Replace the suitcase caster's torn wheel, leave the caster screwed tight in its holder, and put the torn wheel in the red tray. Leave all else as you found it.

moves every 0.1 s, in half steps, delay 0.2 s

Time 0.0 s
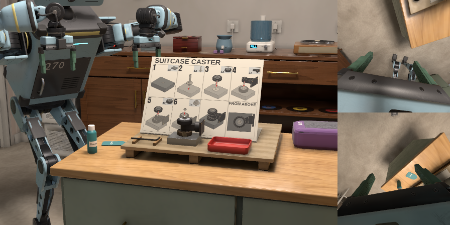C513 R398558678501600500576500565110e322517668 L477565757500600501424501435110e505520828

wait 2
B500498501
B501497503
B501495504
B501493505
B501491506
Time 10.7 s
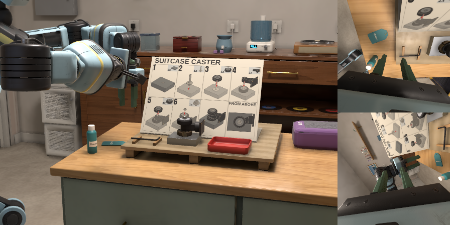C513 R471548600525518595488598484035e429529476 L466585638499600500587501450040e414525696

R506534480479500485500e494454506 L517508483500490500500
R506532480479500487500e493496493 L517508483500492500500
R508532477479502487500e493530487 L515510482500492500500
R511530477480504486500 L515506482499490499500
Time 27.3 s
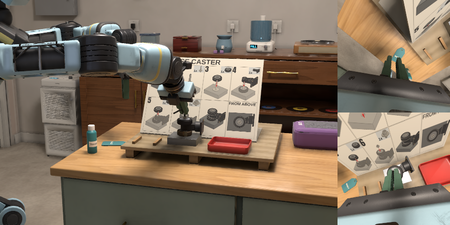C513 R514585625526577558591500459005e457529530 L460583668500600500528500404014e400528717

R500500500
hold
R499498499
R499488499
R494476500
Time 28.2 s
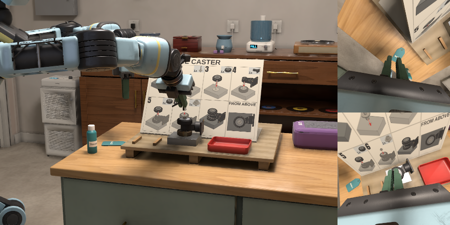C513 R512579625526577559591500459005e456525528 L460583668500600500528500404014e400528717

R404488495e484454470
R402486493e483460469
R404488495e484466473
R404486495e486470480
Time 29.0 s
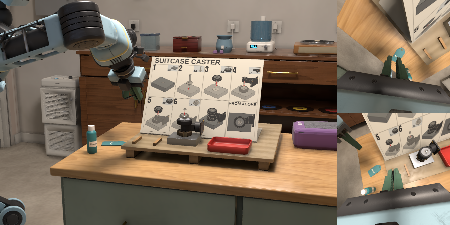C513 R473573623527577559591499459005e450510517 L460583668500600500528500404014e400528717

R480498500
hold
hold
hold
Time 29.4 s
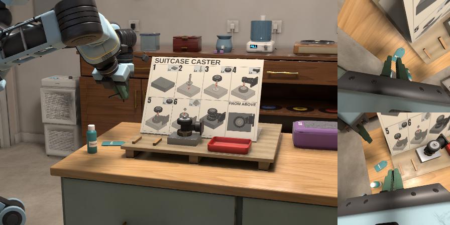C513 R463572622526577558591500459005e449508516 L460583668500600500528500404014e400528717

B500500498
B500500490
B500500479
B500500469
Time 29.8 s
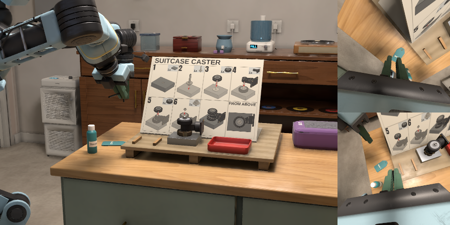C513 R463571622526577558591500459005e449508516 L460583668500600500528500404014e400528716

B500500459
B500500450
B500500441
B500500434
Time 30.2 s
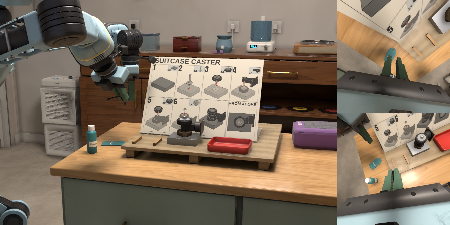C513 R465571608532577555586500450005e442508506 L467583654500600500517500402014e411528710

B500500430
B500500425
B500500422
B500500421
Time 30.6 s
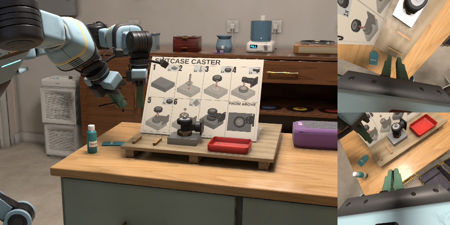C513 R466571582543577548575500433005e423508487 L477583627500600500497500400014e432528694

B500500421
B500500424
B500500426
B500500431
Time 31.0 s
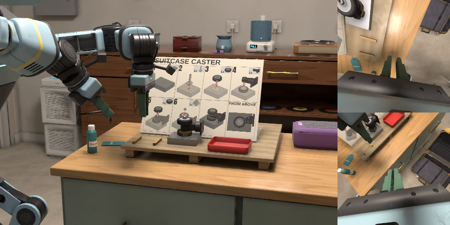C513 R459571551553577536556500417005e395508470 L481583592500600500473500404014e453528668

B500500438
B500500445
B500500454
B500500463
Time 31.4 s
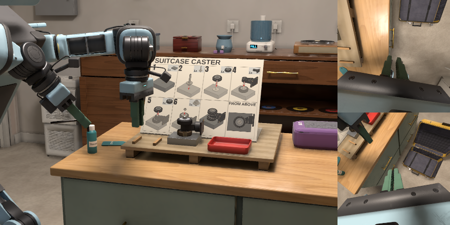C513 R447571525560577524537500407005e362508459 L477583560500600500453500412014e468528636

B500500473
B500500484
hold
hold
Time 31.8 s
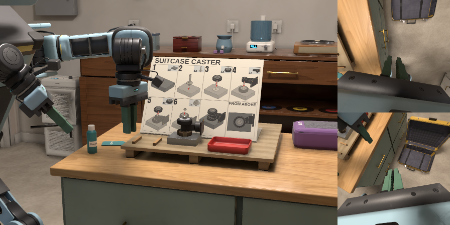C513 R441571516561577518529500404005e352508457 L474583548500600500446500416014e471528626

L501500501500502500513 B500500500
L507500513500516500500
L516500530500534500500
L527502555500562500500
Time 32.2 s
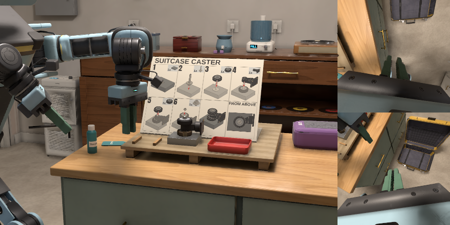C513 R440572515561577518528500404005e351508457 L474583549500600500441500419027e471528626

L539502575500584500500
L544500583500594500500e499502575
L544500583500596500500e495500576
L543500582499596499500e492504571
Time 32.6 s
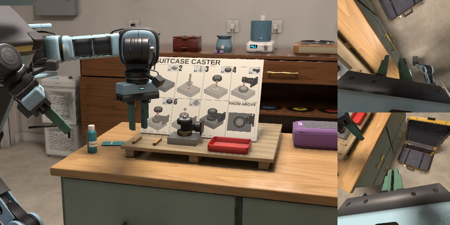C513 R440571515561577518528500404005e350508457 L481583564500600500407500464027e472529640

L543500582500594497500e489504568
L543500579501594499500e486506565
L541502580501594499500e485508561
L543502579500592500500e483506557
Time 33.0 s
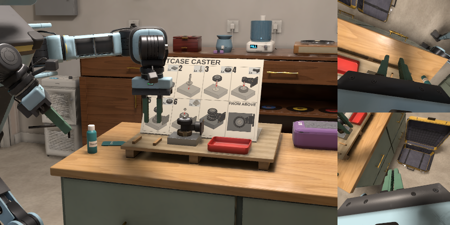C513 R440572515561577518528500404005e350507457 L490583579500600500403500525027e470530652

L540502579500592500500e482504552
L541500578501590499500e482504547
L540500576501590499500e480504545
L540502576501590499500e479504544
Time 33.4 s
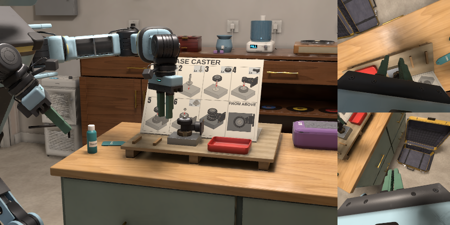C513 R440571515562577518528500404005e350508457 L500583598500600500448500586027e465532667

L540502576499588499500e480502540
L541502578500590500500
L537504571501584499500
L533504561500574497500
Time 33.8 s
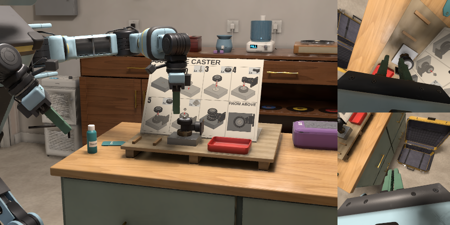C513 R440572515561577518528500404005e350508457 L507584613499600500504500600027e462532674

L523514545501552499500
L513522524500528500500
L504520507500510500500
hold
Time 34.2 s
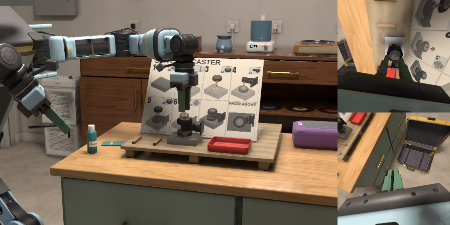C513 R440571515561577518528500404005e350508457 L513587625500600500551500586027e459534679

hold
L500502500
L500508500
L499514501500502500500
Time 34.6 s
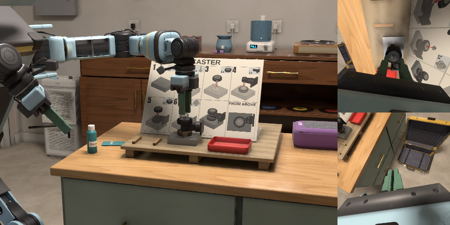C513 R440571515561577518528500404005e350508457 L513588625500600500551500586027e459534679

L499516501
L500514500
L500508500
hold
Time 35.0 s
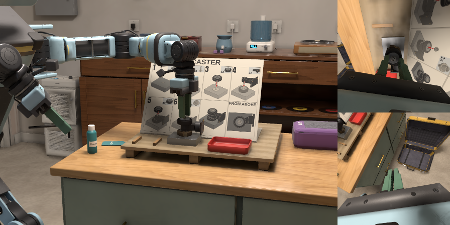C513 R440571515561577518528500404005e350508457 L513591625500600500552500585027e459535680

hold
L500500500500500500474
hold
hold
hold
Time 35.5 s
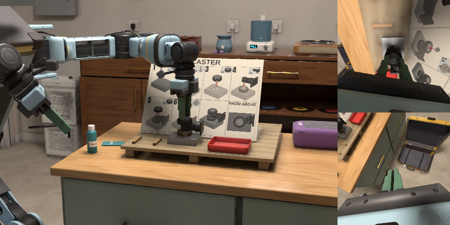C513 R440571515561577518528500404005e350508457 L513591625500600500552500585014e459535680

hold
hold
L500500500500492500500
L500500500500450500500e500494500
L500500500500406500500
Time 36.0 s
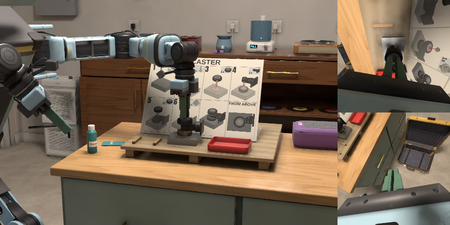C513 R440571515561577518528500404005e350508457 L513591625500600500552500585009e459535680

L500500500500388500500
L500500500500384500500
L501500501500384500500e500496500
L501500501500384500500
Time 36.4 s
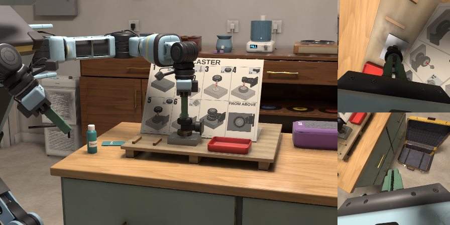C513 R440572515561577518528500404005e350508457 L513591625500600500497500600009e459535680

L501500501500384500500
L501500501500384500500
L501500501500382500500e501498499
L501500501500382500500
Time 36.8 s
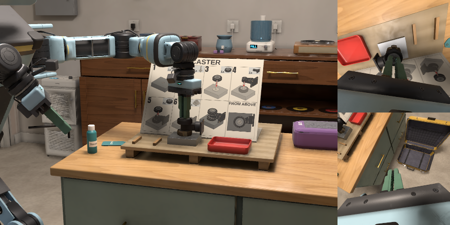C513 R440572515561577518528500404005e350508457 L513591625500600500421500562009e459535679

L501500501500384500500
L501500501500384500500e499498501
L501500501500384500500
L500500500500382500500
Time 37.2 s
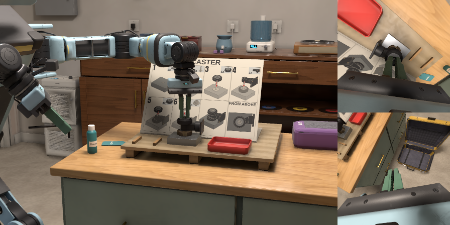C513 R440572515561577518528500404005e350507457 L513591625500600500402500479009e459535679

L500500500500382500500e500500500
L501500501500384500500
L501500501500384500500
L499500501500384500500e499496504
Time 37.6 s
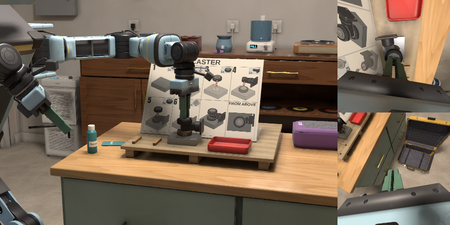C513 R440571515561577518528500404005e351507457 L513591625500600500464500407009e459535679

L499500501500384500500
L499500501500384500500
L500500500500384500500
L500500500499382501500e500494500
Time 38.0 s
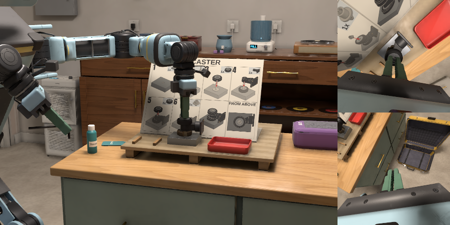C513 R440571515562577518528500404005e350508457 L513591625500600500549500413009e459535680

L500500500499382501500
L500500500500384500500
L500500500500384500500
L500500500500390500500
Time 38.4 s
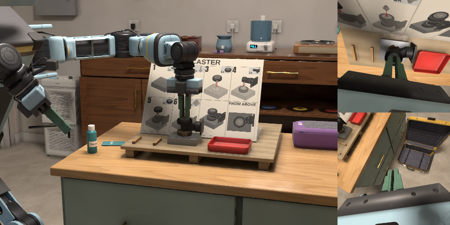C513 R440571515561577518528500404005e350508457 L513591625500600500596500472009e459534680

L500500500500432500500
L500500500500476500500
hold
hold
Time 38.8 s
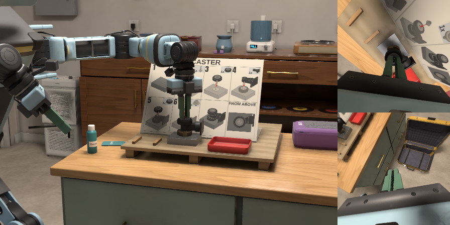C513 R440572515561577518528500404005e350508457 L513591625500600500591500542009e459535680

L501500501500502500511
hold
L500500500500500500500
hold
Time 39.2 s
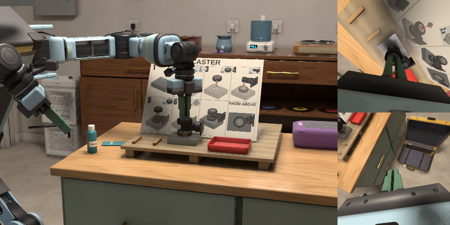C513 R440571515561577518528500404005e350508457 L513591625500600500590500544009e459535679

hold
hold
L500500500500508500500
L500500500500548500500e500492500
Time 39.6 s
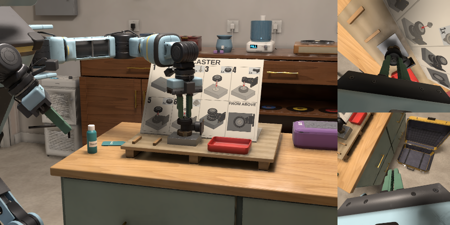C513 R440571515561577518528500404005e350508457 L513591625500600500590500544020e459535679

L500500500500590500500
L501500499501608499500
L500502500501612499500
L500500500500614500500e499498501
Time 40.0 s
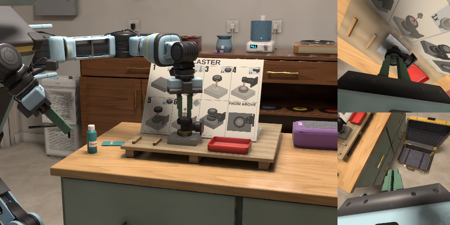C513 R440571515561577518528500404005e350508457 L513591625500600500600500510020e459534679

L500498500500616500500
L500500500500616500500
L500502500500616500500
L501500501500614500500e500498500
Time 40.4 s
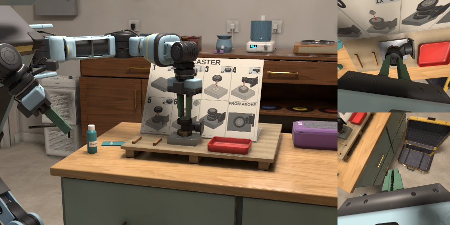C513 R440571515561577518528500404005e350507457 L513591625500600500573500432020e459535679

L500500500501614499500
L500498500501612499500
L500500500500612500500e501498499
L500500500500612500500
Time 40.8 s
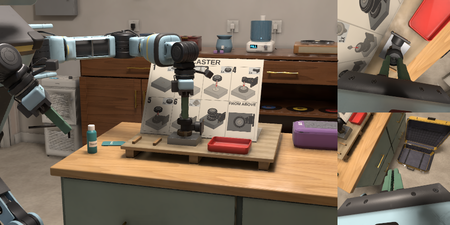C513 R440571515561577518528500404005e350507457 L513591625500600500485500401020e459535679

L500500500501614499500
L500500500501616499500
L499500501500616500500e501498499
L500500500500616500500
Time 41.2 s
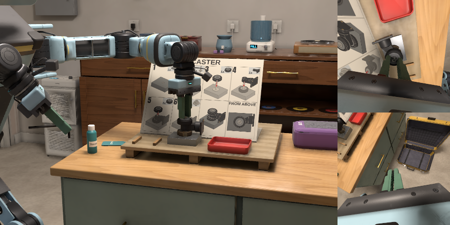C513 R440572515561577518528500404005e350508457 L514591625500600500422500438020e459535679

L500500500501614499500
L500502500501612499500e501498499
L500500500500614500500
L500498500500614500500
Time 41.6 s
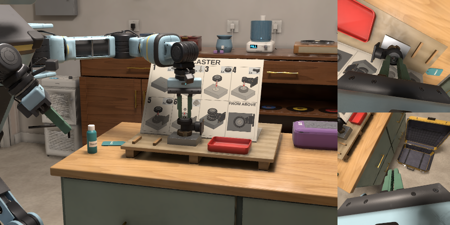C513 R440571515561577518528500404005e351507457 L513591625500600500402500519020e459535679

L500500500500614500500
L500500500501614499500e501498499
L500500500501612499500
L500500500500614500500
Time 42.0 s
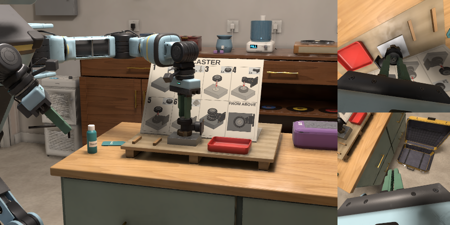C513 R440571515561577518528500404005e351507457 L513591625500600500450500587020e459535679

L500500500500616500500e499498501
L500500500500608500500
L500500500499568499500
L500502500500526500500
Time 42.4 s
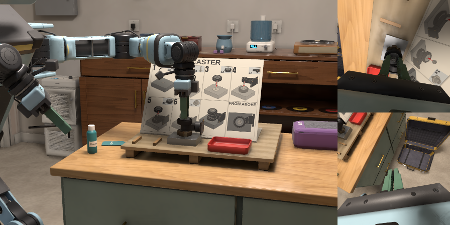C513 R440571515561577518528500404005e351507457 L513591625500600500543500590020e459535679

L500500500500504500500
hold
L500500500500498500480
hold
